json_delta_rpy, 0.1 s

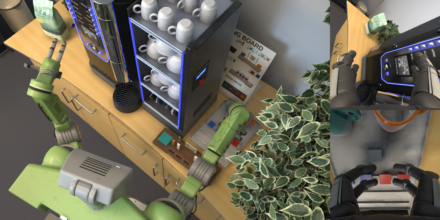R 668 -265 32, 7 -1 -100, -24 -97 0, 33, tips 18 -24 131, 18 24 131, -18 24 131, -18 -24 131. L 443 524 440, 74 50 -44, 60 -20 78, 126, tips 18 74 147, 18 -74 147, -18 -74 147, -18 74 147. Base. Camera -19 -275 1493, 39 23 -89, 47 -88 -2

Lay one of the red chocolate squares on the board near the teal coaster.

{"right": {"position": {"x": 0.1, "y": 0.0, "z": -5.4}}}
